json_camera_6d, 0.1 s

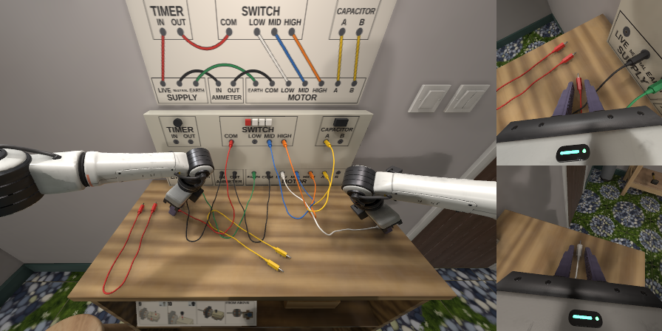R 418 184 518, 63 56 53, 17 56 -81, 27. L -247 147 572, -49 59 64, 36 -53 77, 27. Base. Head 1 35. Camera 1324, 0 -82 -57
{"right": {"position": [0.418, 0.184, 0.518], "rotation": [0.753, -0.604, -0.260, 0.173, 0.563, -0.808], "gripper": 0.027}, "left": {"position": [-0.247, 0.147, 0.572], "rotation": [-0.792, -0.608, -0.054, 0.357, -0.534, 0.766], "gripper": 0.027}, "base": [0.000, 0.000, 0.000], "head": [0.016, 0.610]}

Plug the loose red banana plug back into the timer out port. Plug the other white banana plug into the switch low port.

{"right": {"position": [0.418, 0.184, 0.518], "rotation": [0.753, -0.605, -0.259, 0.175, 0.564, -0.807], "gripper": 0.000}, "left": {"position": [-0.247, 0.147, 0.573], "rotation": [-0.793, -0.607, -0.053, 0.357, -0.534, 0.766], "gripper": 0.000}, "base": [0.000, 0.000, 0.000], "head": [0.015, 0.610]}
